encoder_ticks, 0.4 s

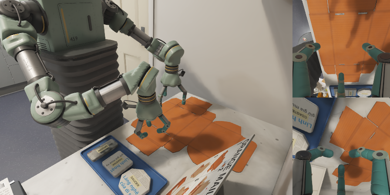R joints 50 17 -54 92 98 -126 23, 505 -57 95, 2 13 -99, 20 97 14, 43, tips 0 -30 132, 25 15 132, -25 15 132. L joints 45 32 -51 107 110 -140 -52, 457 181 101, 0 0 -100, 95 31 0, 118, tips 0 67 146, 58 -33 147, -58 -33 147. Torso joints 396. Base. Camera 790 -497 538, -50 72 -49, 82 57 -1
2614,2243,1429,3097,3161,616,2309,43,0,-30,132,25,15,132,-25,15,132,2561,2413,1466,3271,3298,457,1459,118,0,67,146,58,-33,147,-58,-33,147,396,0,0,2048

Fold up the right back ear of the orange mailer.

2612,2250,1429,3110,3163,615,2314,43,0,-30,132,26,15,132,-26,15,132,2564,2414,1459,3280,3302,456,1472,118,0,68,146,58,-33,146,-58,-33,146,396,49,39,2069
